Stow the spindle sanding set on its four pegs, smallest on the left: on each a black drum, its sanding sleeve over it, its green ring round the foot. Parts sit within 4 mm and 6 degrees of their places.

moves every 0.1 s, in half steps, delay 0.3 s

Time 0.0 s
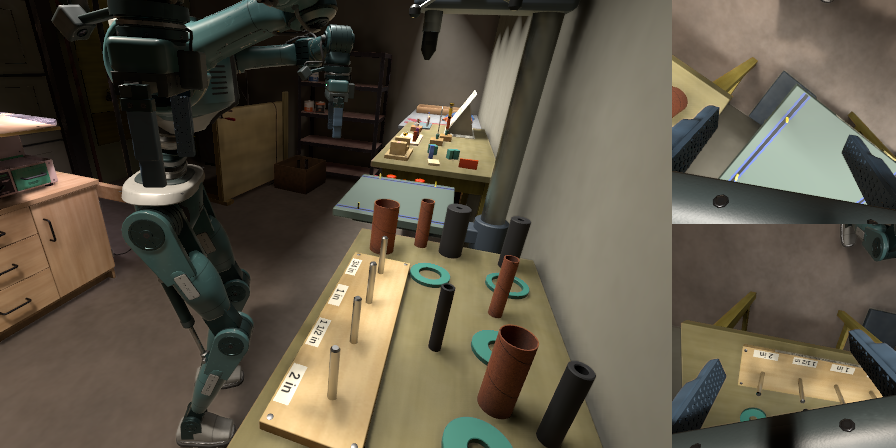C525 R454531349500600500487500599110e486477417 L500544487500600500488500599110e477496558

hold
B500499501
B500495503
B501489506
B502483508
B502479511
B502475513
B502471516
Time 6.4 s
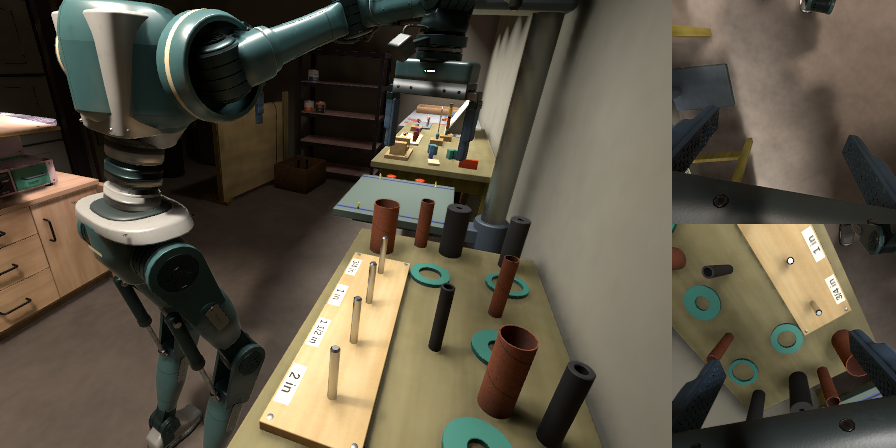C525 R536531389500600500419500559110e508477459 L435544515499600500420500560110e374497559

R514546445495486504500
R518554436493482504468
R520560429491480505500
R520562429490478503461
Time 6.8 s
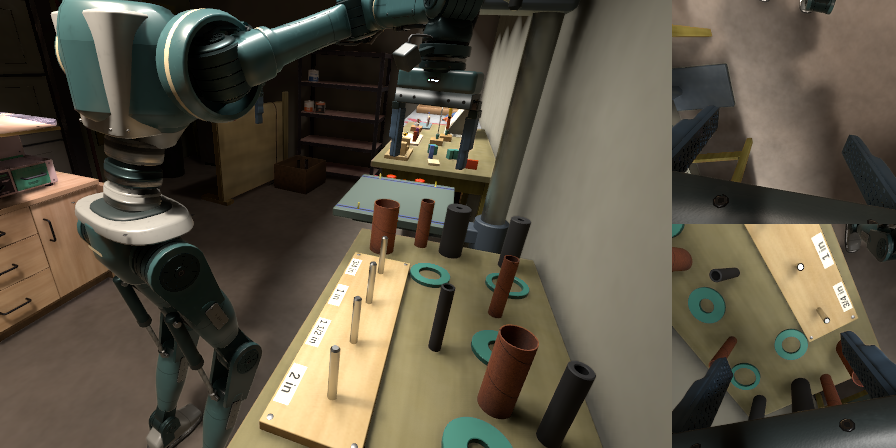C525 R537537382499600498415500553088e512479454 L434544515500600500420500560110e374497559

R519564431490474503500
R516564436489474505477
R514566443490482503500
R513568454
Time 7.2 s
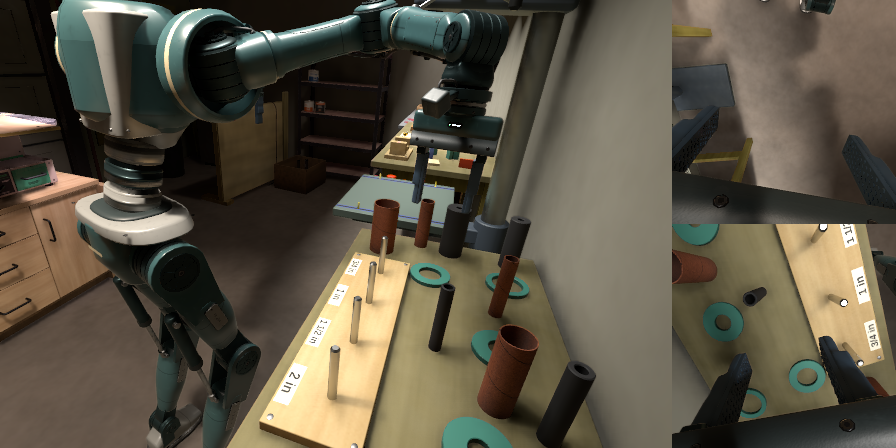C525 R542550367496600491408500538052e520485443 L434544515500600500420500560110e374497559

R509560470
R505548484500500500500
R503526495
hold
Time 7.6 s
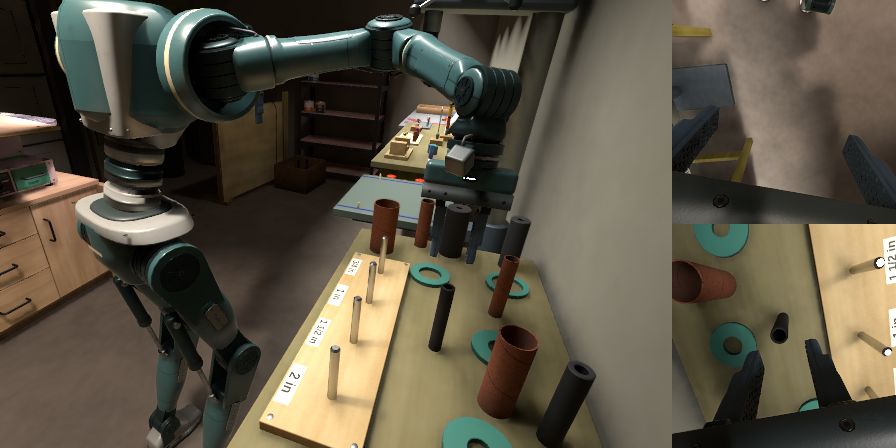C525 R544563357496599487405500531038e524491436 L434544515500600500420500560110e374497559

hold
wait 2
R499514498500500500497
R499530498500500500496
R499542498
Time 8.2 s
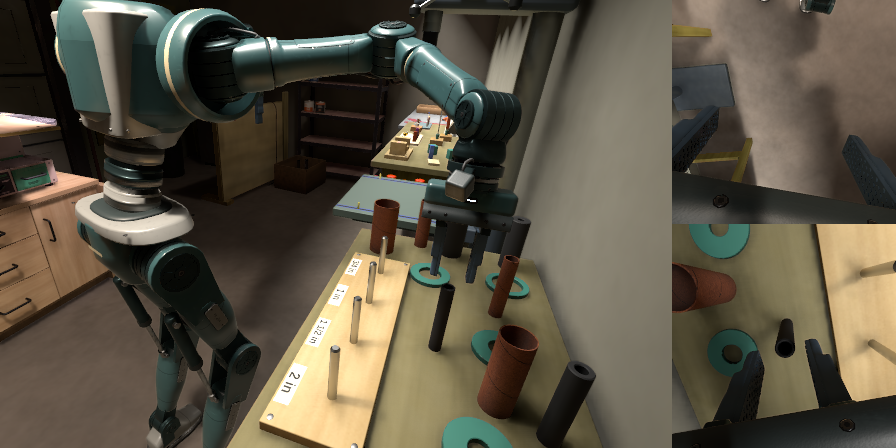C525 R544568356496599487405500531038e525494433 L434544515500600500420500559110e374497559

R500546500500500500497
R500538500
R500526500500500500497
R500514500
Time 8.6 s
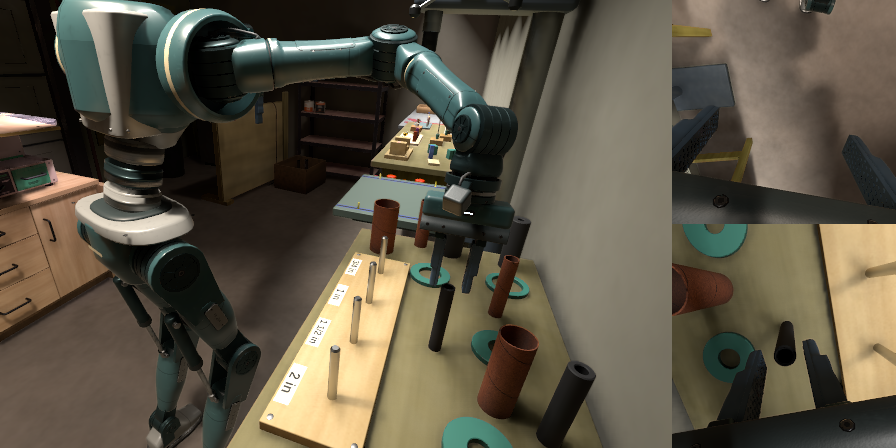C525 R544573356496599487405500531034e526496432 L434544515500600500420500560110e374497559

R500506500
hold
R500502500
R500500500500500500497
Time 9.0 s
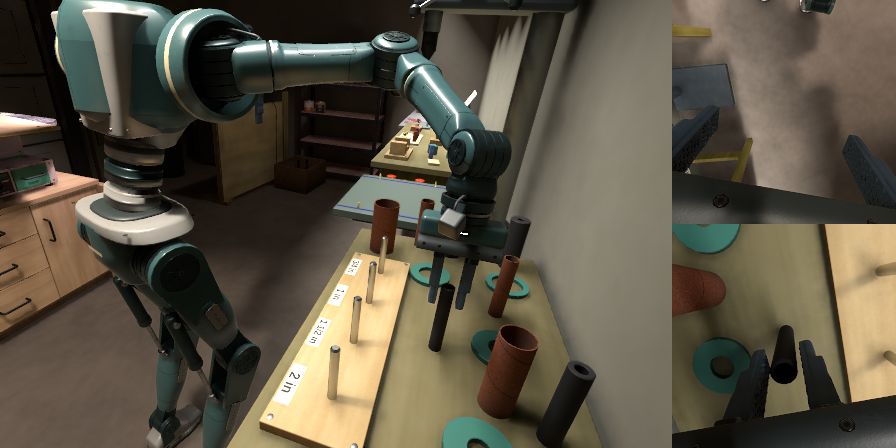C525 R544579356496599487405500531028e526499431 L434544515500600500420500560110e374497559

R500500500
R501500502500500500497
hold
R500500500500500500497
